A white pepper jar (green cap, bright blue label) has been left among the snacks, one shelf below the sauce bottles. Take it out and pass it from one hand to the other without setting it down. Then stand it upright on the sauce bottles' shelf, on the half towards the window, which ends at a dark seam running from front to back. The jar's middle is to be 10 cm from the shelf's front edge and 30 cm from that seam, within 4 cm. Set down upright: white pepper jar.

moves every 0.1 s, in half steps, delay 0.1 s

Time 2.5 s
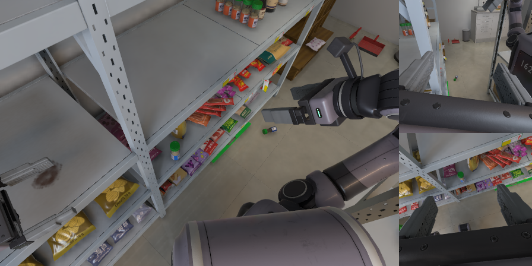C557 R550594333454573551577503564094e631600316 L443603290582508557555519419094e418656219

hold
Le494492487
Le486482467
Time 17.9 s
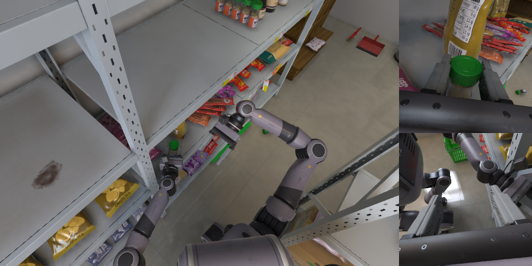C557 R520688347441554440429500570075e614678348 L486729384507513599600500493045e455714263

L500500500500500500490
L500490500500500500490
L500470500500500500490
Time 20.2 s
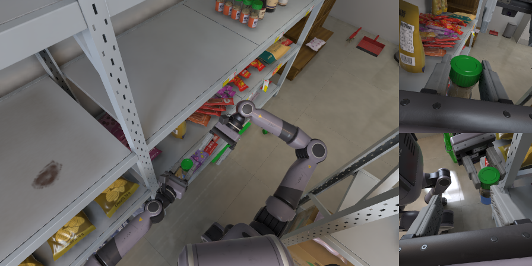C557 R520688347441554440429500570075e614678348 L503698344553513584585500447045e429684243

L526462446500524500500
L514478471500514500500
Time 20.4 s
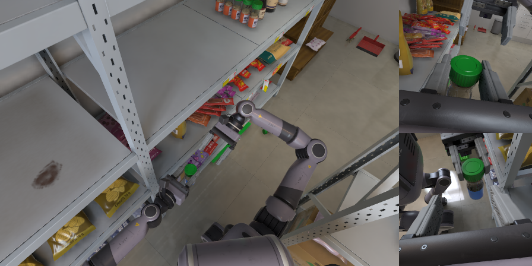C557 R520688347441554440429500570075e614678348 L506694337561514578579500438045e428679238

L505492490
hold
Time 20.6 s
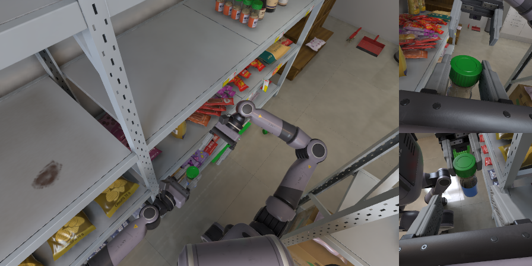C557 R520688347441554440429500570075e614678348 L507692334564514576576500435045e428676236

L500500500
R499502498
R491516490
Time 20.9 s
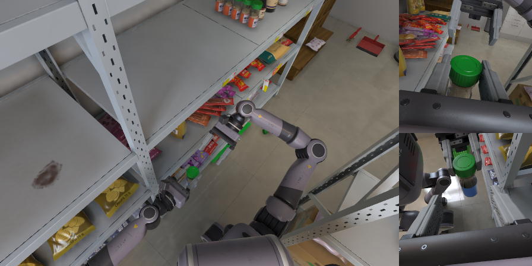C557 R520688347441554440429500570075e614678348 L507692334564514575576500435045e428676236

R480532481
R469548472
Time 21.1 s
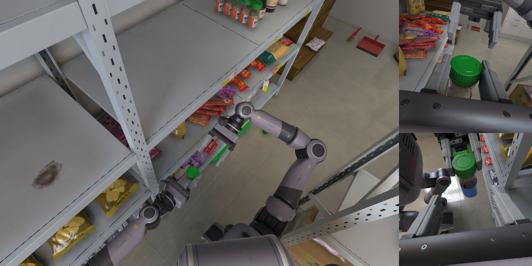C557 R518690346441554440429500570075e614678348 L507692334564514575576500435045e428676236

R463554467
R463556465
